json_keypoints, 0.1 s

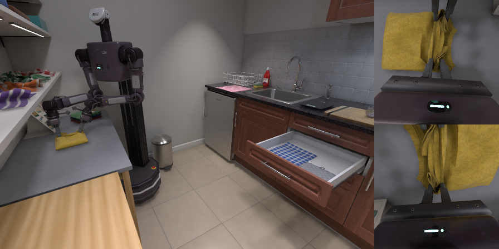R 447 -208 818, 9 12 -99, 58 80 14, 18. L 346 -131 819, 50 -21 -84, -58 -80 -14, 18. Base. Camera 1209 1013 1356, -87 -31 -39, -33 94 -2
{"right": {"points": [436.7, -221.8, 937.2, 436.3, -223.1, 815.7, 458.1, -192.8, 821.2]}, "left": {"points": [286.2, -105.6, 920.0, 334.7, -145.9, 816.2, 356.5, -115.8, 821.5]}, "base": [0.0, 0.0, 0.000]}

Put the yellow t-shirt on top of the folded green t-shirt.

{"right": {"points": [432.4, -227.3, 940.4, 429.0, -232.6, 818.2, 456.5, -194.2, 825.1]}, "left": {"points": [281.7, -111.1, 923.3, 327.4, -155.4, 818.8, 355.0, -117.3, 825.5]}, "base": [0.1, 0.2, 0.000]}
